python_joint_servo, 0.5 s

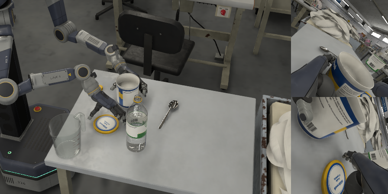R joints 60 50 -94 93 12 -67 30, 538 -289 15, 4 -39 -92, 99 10 0, 96, tips 15 -27 114, 21 121 115, 4 122 116, -12 122 112, -28 118 92. L joints -23 24 2 61 66 -27 7, 589 -130 60, 8 -95 -31, -100 -9 0, 96, tips 15 25 115, 21 -119 116, 4 -119 117, -13 -120 113, -28 -115 94. Torso joints 537. Camera 918 -1403 1209, -14 73 -67, 97 23 4
right.servo_j([1.040, 0.880, -1.647, 1.623, 0.210, -1.169, 0.529])
right.gripper.move(0.096)
right.move_thumb(0.015, -0.027, 0.114)
right.move_index(0.021, 0.121, 0.115)
right.move_middle(0.004, 0.122, 0.116)
right.move_ring(-0.012, 0.122, 0.112)
right.move_little(-0.028, 0.118, 0.092)
left.servo_j([-0.396, 0.419, 0.033, 1.073, 1.159, -0.472, 0.131])
left.gripper.move(0.096)
left.move_thumb(0.015, 0.025, 0.115)
left.move_index(0.021, -0.119, 0.116)
left.move_middle(0.004, -0.119, 0.117)
left.move_ring(-0.013, -0.120, 0.113)
left.move_little(-0.028, -0.115, 0.094)
torso.move(0.537)

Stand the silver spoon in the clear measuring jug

right.servo_j([0.992, 0.975, -1.468, 1.680, 0.408, -1.279, 0.497])
right.move_thumb(0.015, -0.015, 0.121)
right.move_index(0.021, 0.109, 0.123)
right.move_middle(0.004, 0.108, 0.125)
right.move_ring(-0.012, 0.108, 0.121)
right.move_little(-0.028, 0.104, 0.102)
left.servo_j([-0.222, 0.315, 0.088, 1.249, 1.166, -0.710, 0.094])
left.move_thumb(0.015, 0.026, 0.115)
left.move_little(-0.028, -0.117, 0.094)
torso.move(0.538)
